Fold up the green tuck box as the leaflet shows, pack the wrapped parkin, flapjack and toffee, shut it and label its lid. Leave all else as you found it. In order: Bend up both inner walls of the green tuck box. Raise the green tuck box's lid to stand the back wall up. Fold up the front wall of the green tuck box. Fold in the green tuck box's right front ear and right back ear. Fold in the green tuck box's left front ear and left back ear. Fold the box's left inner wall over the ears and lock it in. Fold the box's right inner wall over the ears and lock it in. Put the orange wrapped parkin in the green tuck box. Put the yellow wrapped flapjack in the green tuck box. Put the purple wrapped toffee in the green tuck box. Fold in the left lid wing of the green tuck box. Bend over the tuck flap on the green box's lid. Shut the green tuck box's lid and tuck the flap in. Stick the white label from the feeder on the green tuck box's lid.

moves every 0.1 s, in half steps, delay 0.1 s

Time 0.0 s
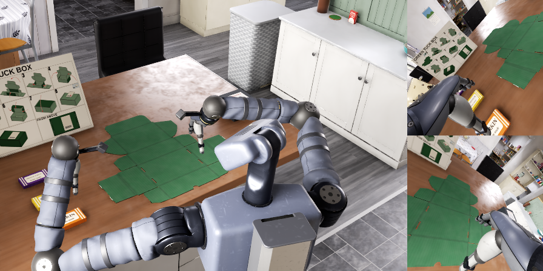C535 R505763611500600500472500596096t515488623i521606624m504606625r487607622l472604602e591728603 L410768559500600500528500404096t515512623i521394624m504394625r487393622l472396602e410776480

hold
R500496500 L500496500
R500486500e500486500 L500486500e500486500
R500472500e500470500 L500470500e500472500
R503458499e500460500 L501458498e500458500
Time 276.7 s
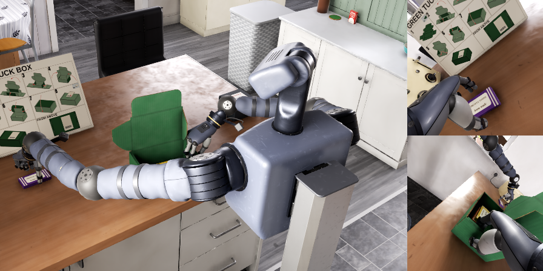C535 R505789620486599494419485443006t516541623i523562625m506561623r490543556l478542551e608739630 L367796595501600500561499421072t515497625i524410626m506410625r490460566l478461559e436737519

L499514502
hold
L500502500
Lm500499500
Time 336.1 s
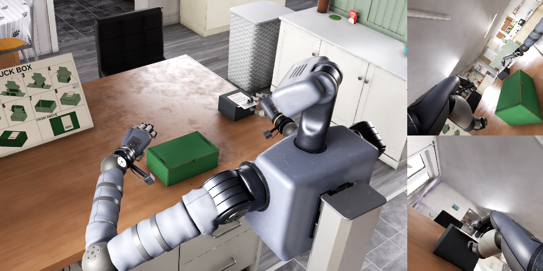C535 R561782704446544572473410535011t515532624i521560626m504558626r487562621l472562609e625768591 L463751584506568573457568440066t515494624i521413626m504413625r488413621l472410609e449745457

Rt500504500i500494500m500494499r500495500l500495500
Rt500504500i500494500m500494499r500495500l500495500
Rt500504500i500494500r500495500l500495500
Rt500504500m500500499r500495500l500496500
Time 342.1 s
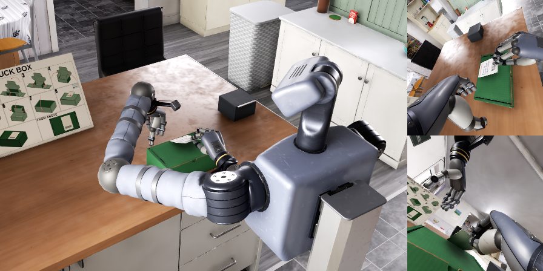C535 R504769618450542575476409535000t515540624i521551625m504551625r488547620l472549609e613785563 L470759607496599486472486405066t515494624i521413626m504413625r488413621l472410609e450727516

R504512495502500501500 L514510509
R503510497502500501500 L514510509
R503510497502500501500 L516512510
R504510495502500501500 L516512510
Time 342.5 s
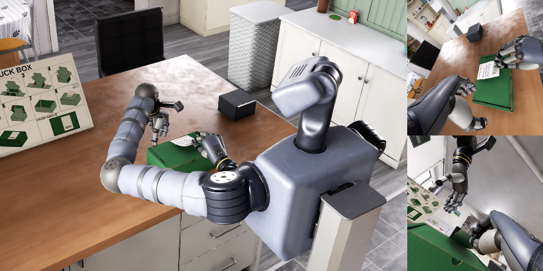C535 R504771617449541576477409534000t515540624i521551625m504551625r488547620l472549609e614785563 L473761609496599486472486405066t515494624i521413626m504413625r488413621l472410609e452728518

R504508495 L513510511
R503508497501500503500 L513510511
R501506496 L511508506
R501504498502500501500 L506504502
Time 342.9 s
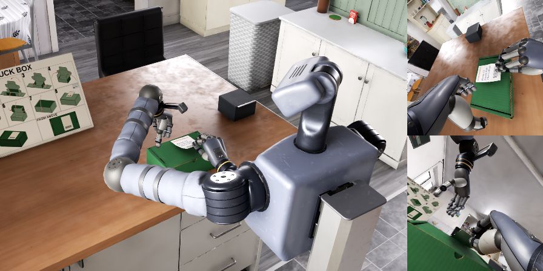C535 R505773617449540576478408533000t515540624i521551625m504551625r488547620l472549609e615786562 L476763611496599486472485405066t515494624i521413626m504413625r488413621l472410609e453729520

hold
hold
Rt502510496m500495497 L535514528
L569528557
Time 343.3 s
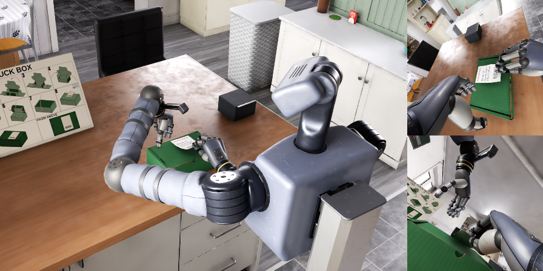C535 R505773616449539576478408532000t515540623i521551625m504551625r488547620l472549609e615786562 L478764613496599486472486405066t515494624i521413626m504413625r488413621l472410609e455730522

L579532563
L564530551
L537528528
L512524509
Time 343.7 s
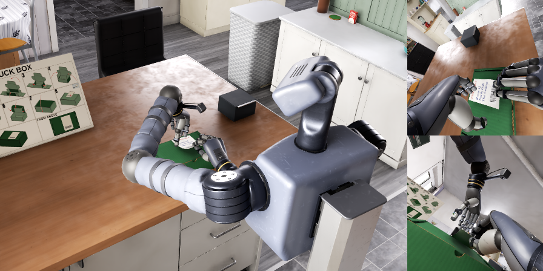C535 R505773617449539576478408533000t515540623i521551625m504551624r488547620l472549609e615786562 L492771624496599486472485405066t515494624i521413626m504413625r488413621l472410609e465732533

L498522499e501506498
L499522497e498506495
L500522500e499508496
L502520501
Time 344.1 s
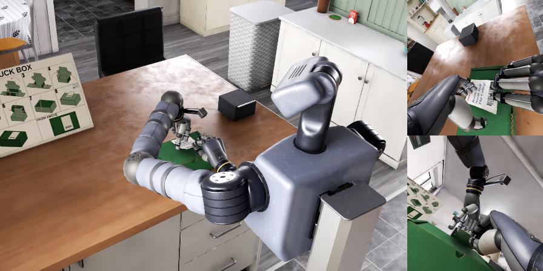C535 R505773617449539576478408532000t515540623i521551625m504551624r488547620l472549609e615786562 L492776624496599486472486405066t515494624i521413626m504413625r488413621l472410609e465733532

L500512500
L499510497i501499500m500499501
Rt501510497i500494498
hold
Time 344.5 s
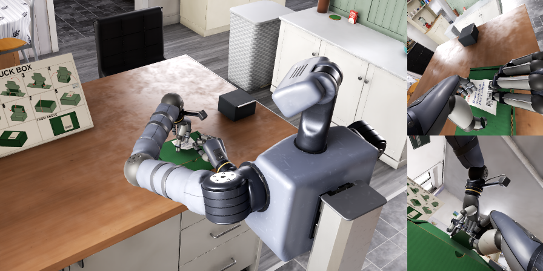C535 R505773616449539576478408532000t515540623i521551625m504551624r488547620l472549609e615786562 L492777624496599487472487405066t515494624i521413625m504414625r488413621l472410609e465734532

Lm500498501
hold
Rt501508497i499496498m500497498
Rt500503499i500499499m500499499
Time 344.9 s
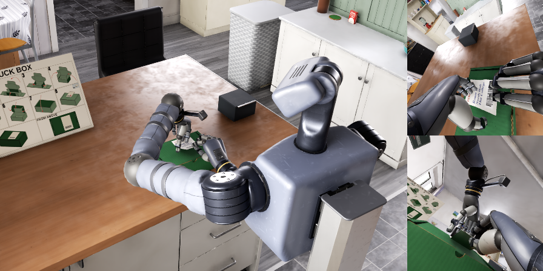C535 R505773616449539576478408532000t515540624i522551625m504551625r488547620l472549609e615786562 L492777624496599488472487405066t515494624i521413625m504414625r488413621l472410609e465734532

Rt500499500i500501500m500501500r500501500l500501500 Lm500497501
Rt500497500i500502500m500502500r500503500l500503500
Rt500496500i500503500m500503500r500504500l500504500
Rt500496500i500505500m500504500r500505500l500505500 Li500498500
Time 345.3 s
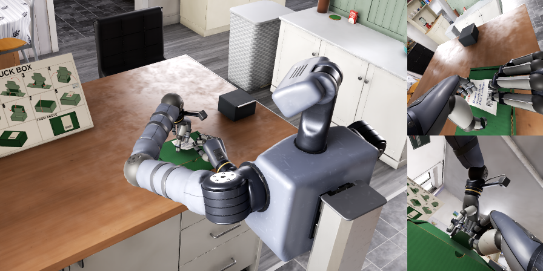C535 R505773616449539576478408532001t515537624i522553625m504553624r488549620l472552609e615786562 L492777624496599488472487405066t515494624i521413625m504414625r488413621l472410609e465734532

Rt500487500i500514500m500514500r500517501l500519500 Lm500496501
Rt500484500i500514500m500514500l500517500
Rt500484500m500511501r500513501
Rt500489500r500506500l501505500 L500510500
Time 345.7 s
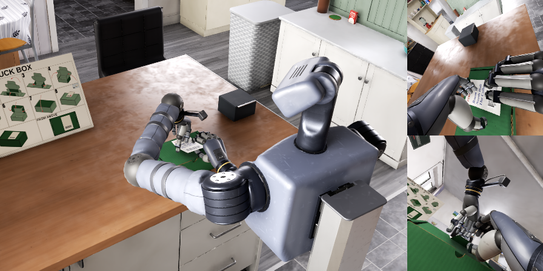C535 R505773616449539576478408532031t515521624i522567625m504567625r487566621l472569609e615786562 L492777624496599488472487405066t515494624i521413625m504413625r488413621l472410609e465734532

Rr500503500 Lm500496501
Rt500497500i499500500
Rt499499500
Rt499500500 Lm500495501
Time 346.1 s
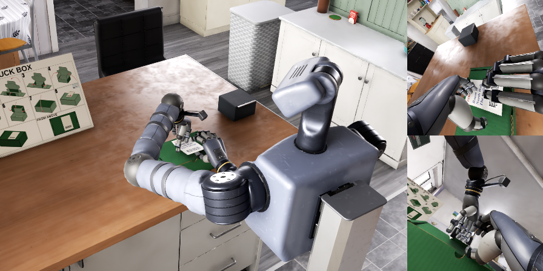C535 R505773616449539577478408532035t515518624i521568625m504568625r487568621l473571610e615786562 L492777624496599488472487405066t515494624i521413625m504413625r488413621l472410609e465734532

Rt499501500
Rt500501500
Rt500501500
Rt500502501
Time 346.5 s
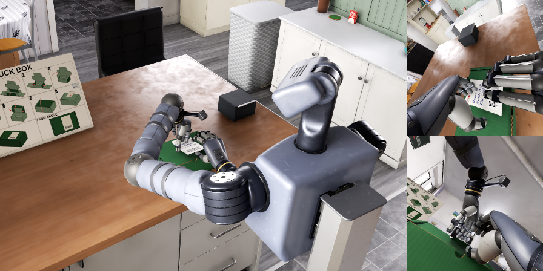C535 R505773616449539576478408532033t515520624i521568625m504568625r487568621l473571610e615786562 L492777624496599488472487405066t515494624i521413625m504413625r488413621l472410609e465734532

Lm500494501
Rt500502500
Rt500502500
R499502504t500502500
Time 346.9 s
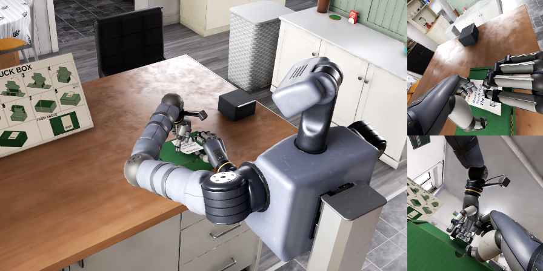C535 R505773616449539576478408532031t515522624i521568625m504568625r487568621l473571610e615786562 L492777624496599488472487405066t515494624i521413625m504413625r488413621l472410609e465734532

R498502506
hold
hold
hold
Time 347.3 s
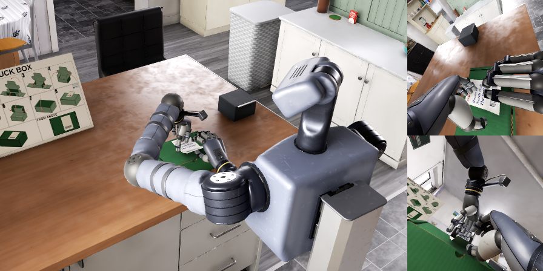C535 R505773617449539576478408532029t515524625i521568625m504568625r487568621l473571610e615786562 L492777624496599488472487405066t515494624i521412625m504413625r488413621l472410609e465734532

R507502492
R513502481 Lm500494502
R518500473t499501499
R522496468
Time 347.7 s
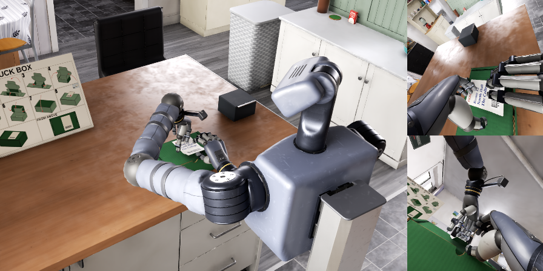C535 R507773614449539577478408532031t516522625i521568625m504568625r487568621l473571610e617786561 L492776625496599488471487405066t515494624i521412625m505414625r488413621l472410609e465734532

R525496467 Lm499492501
R524496468 Li500501499
R532494471t500502500 L496512499i500501500
R539490474t500502500
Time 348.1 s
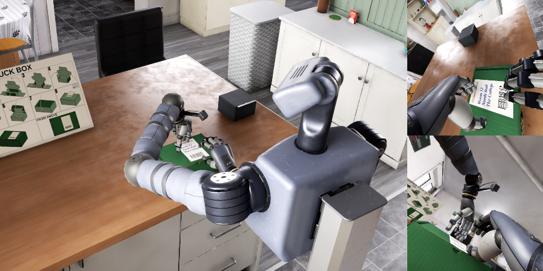C535 R513772607449539577478408532030t515523624i521568625m504568625r487568621l473571610e623787557 L492776624496599488471487405067t515494624i521412625m505413625r488413621l472410609e465734532

R548482486 L497508501m499493501
R552472502e549490505 L496502501
R555462518e551484517 L497496501m498493501
R559454530e554480522 L498492499
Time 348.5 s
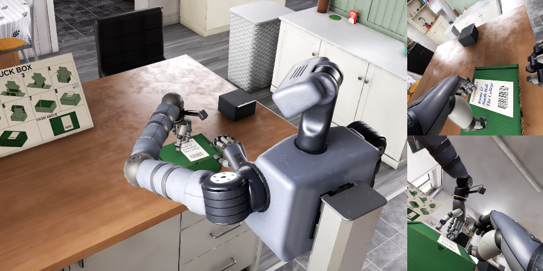C535 R524766606449539576478408532028t515525624i521568625m504568625r487568621l473571610e634785557 L492776624496599487472486405069t515494624i521412625m504408626r488413621l472410609e465734532

R565450539e558474528 L505488493m499498500
R571450545e564466534 L512486483m501505499
R576450553e570456541 L518486475m501506499
R573454556e568450540 L519492471m501505499
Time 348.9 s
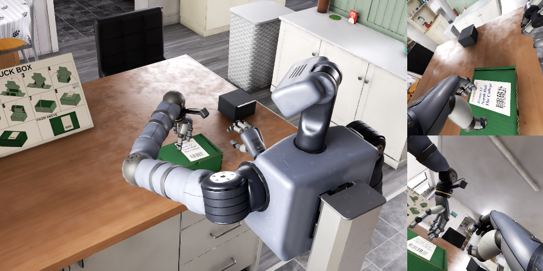C535 R539756616449539576478408532028t515525624i521568625m504568625r487568621l473571610e648778564 L494773621496599486472486405068t515494624i521412625m504410625r488413621l472410609e463733530

R544470537e542466524 L513496481
R514490514e512488507 Lm500501500
Re498500499
hold
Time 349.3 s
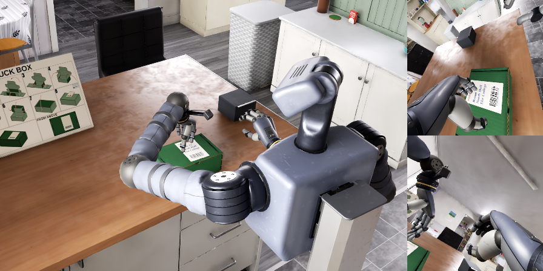C535 R545752621449539576478408532028t515525624i521568625m504568625r487568621l473571610e654773567 L496773619496599486472486405067t515494624i521412625m504412625r488413621l472410609e462734529

hold
hold
R503500499
R501500496
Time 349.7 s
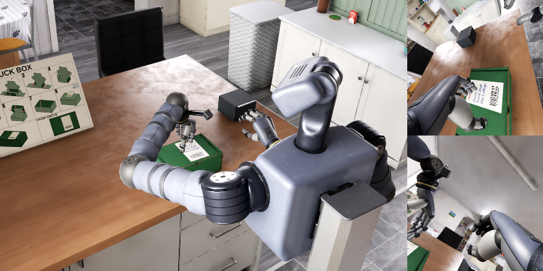C535 R545752621449539576478408532028t515525624i521568625m504568625r487568621l473571610e654773567 L496773619496599486472486405067t515494624i521412625m504412625r488413621l472410609e462734529

L500500500
hold
hold
hold
L510502489500502500500
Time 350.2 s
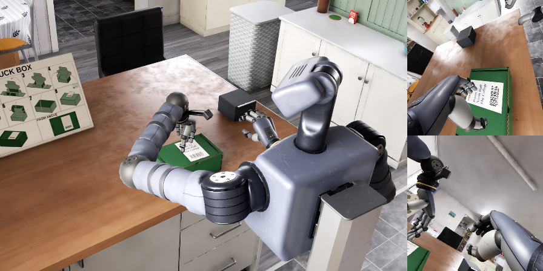C535 R545752620449539576478408532028t515525624i521568625m504568625r487568621l473571610e654773567 L496773619496599486472486405067t515494624i521412625m504412625r488413621l472410609e462734529

L519508477
L515514478500502500500
L509516488
L504516495
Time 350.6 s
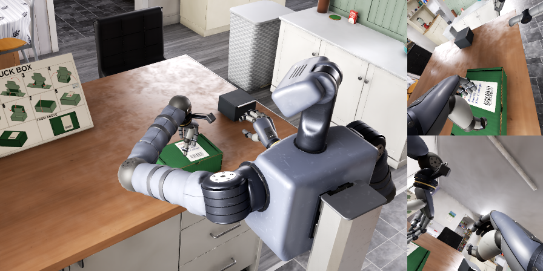C535 R545752620449539576478408532028t515525624i521568625m504568625r487568621l473571610e654773567 L499775615496599486470486406067t515494624i521412625m504412625r488413621l472410609e461736527

L503514499
L500508500
L500500500
L501492498
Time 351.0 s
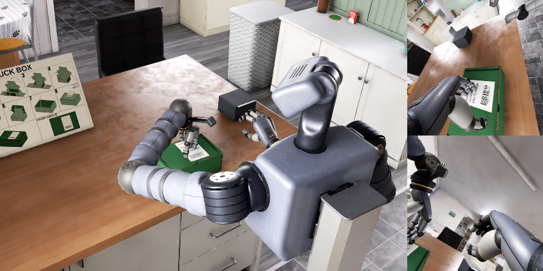C535 R545752620449539576478408532028t515525624i521568625m504568625r487568621l473571610e654773567 L499777615496599487470486406066t515494624i521413625m504413625r488413621l472410609e461737527

L501484496
L507484488
L515492478
L516500474
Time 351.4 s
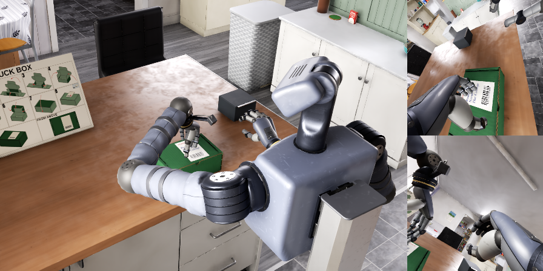C535 R545752621449539576478408532028t515525624i521568625m504568625r487568621l473571610e654773567 L500774613496599486470486406067t515494624i521413625m504413625r488413621l472410609e460736526

L515506478
L509512488
L503516497
L499514502
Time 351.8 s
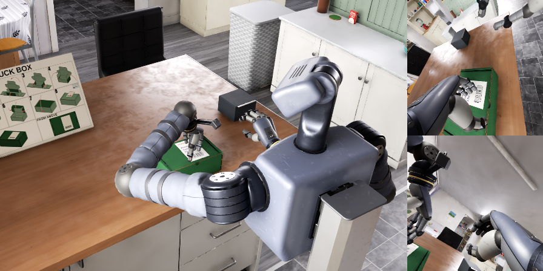C535 R545752620449539576478408532028t515525624i521568625m504568625r487568621l473571610e654773567 L503776609496599486470486406067t515494624i521413625m504413625r488413621l472410609e460738524

hold
L500496500
L501488498
L505484491
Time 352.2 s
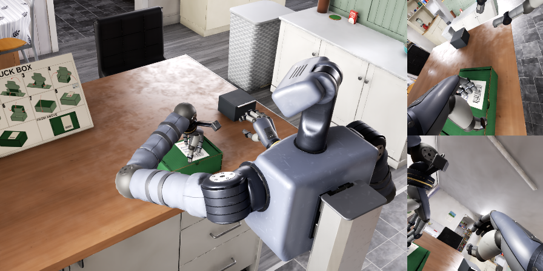C535 R545752620449539576478408532028t515525624i521568625m504568625r487568621l473571610e654773567 L503776610496599486470486406066t515494624i521413625m504413625r488413621l472410609e460738524

L510486484
L515492478
L515500476
L510510484e495502492
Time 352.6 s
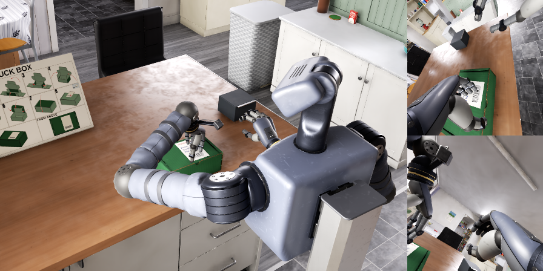C535 R545752620449539576478408532028t515525624i521568625m504568625r487568621l473571610e654773567 L505774606496599486470486406067t515494624i521413625m504413625r488413621l472410609e459738522

L505516493
L501516498
L500510500
L500498500
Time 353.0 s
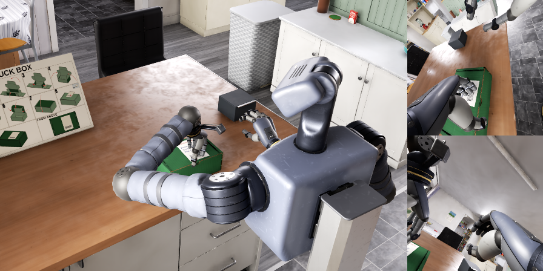C535 R545752621449539576478408532028t515525624i521568625m504568625r487568621l473571610e654773567 L506777605496599486470486406066t515494624i521413625m504413625r488413621l472410609e458739521

L500490500
L500476500
L498466499
L484458490
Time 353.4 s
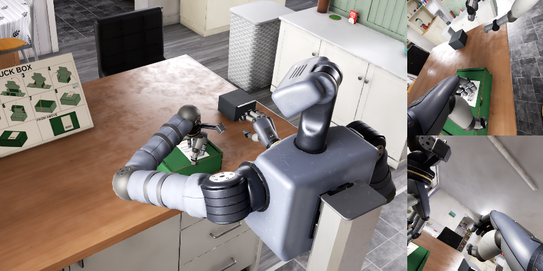C535 R545752620449539576478408532028t515525624i521568625m504568625r487568621l473571610e654773567 L506774605496599486470486406067t515494624i521413625m504413625r488413621l472410609e458737522

L468454478
L443456458
L422460444
L414462439
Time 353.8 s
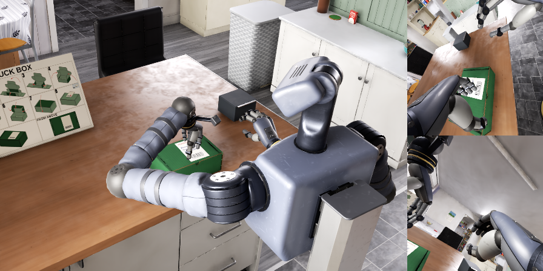C535 R545752621449539576478408532028t515525624i521568625m504568625r487568621l473571610e654773567 L497764598496599487470486406067t515494624i521413625m504413625r488413621l472410609e451733513

L414464439
L416464439e462474422
L418464440e467472422
L415462441e474472426
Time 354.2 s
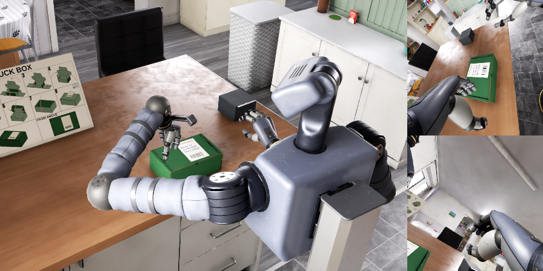C535 R545752620449539576478408532028t515525624i521568625m504568625r487568621l473571610e654773567 L479756585496599487470486406067t515494624i521413625m504413625r488413621l472410609e442728496

L420466445
L451478465
L483494488
R501500503
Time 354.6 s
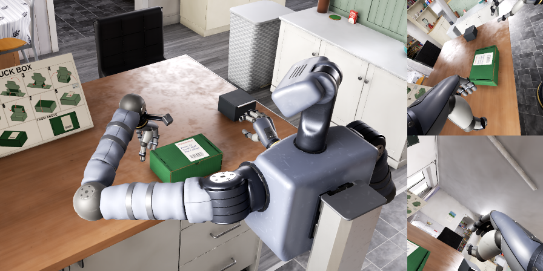C535 R545752620449539576478408532028t515525624i521568625m504568625r487568621l473571610e654773567 L465751575496599487470486406067t515494624i521413625m504413625r488413621l472410609e440725487

hold
hold
hold
L499500497
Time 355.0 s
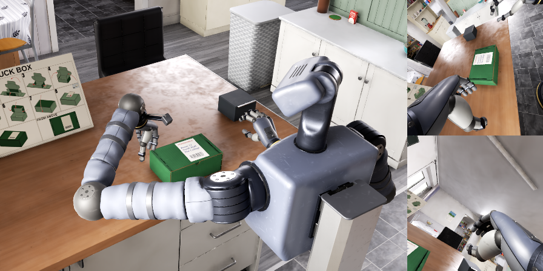C535 R545752621449539576478408532028t515525624i521568625m504568625r487568621l473571610e654773567 L465751576496599486470486406067t515494624i521413625m504413625r488413621l472410609e440725487

L498500499
hold
hold
hold
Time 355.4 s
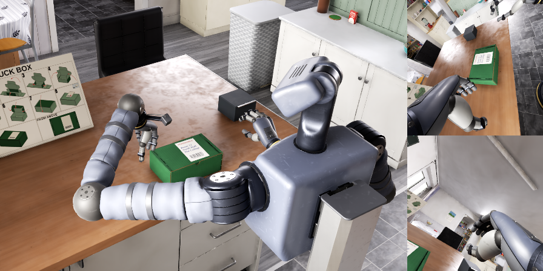C535 R545752621449539576478408532028t515525624i521568625m504568625r487568621l473571610e654773567 L465751575496599486470486406067t515494624i521413625m504413625r488413621l472410609e440725487

hold
hold
hold
hold
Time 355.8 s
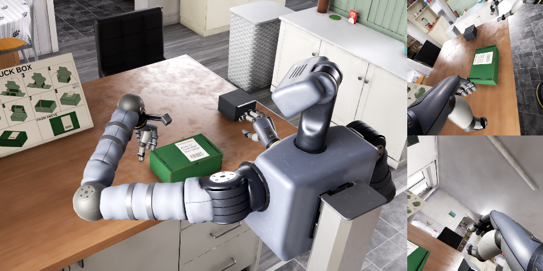C535 R545752620449539576478408532028t515525624i521568625m504568625r487568621l473571610e654773567 L465751575496599486470486406067t515494624i521413625m504413625r488413621l472410609e440725487

hold
hold
hold
hold
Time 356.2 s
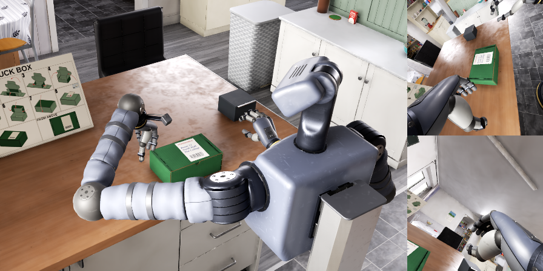C535 R545752621449539576478408532028t515525624i521568625m504568625r487568621l473571610e654773567 L465751575496599486470486406067t515494624i521413625m504413625r488413621l472410609e440725487

done
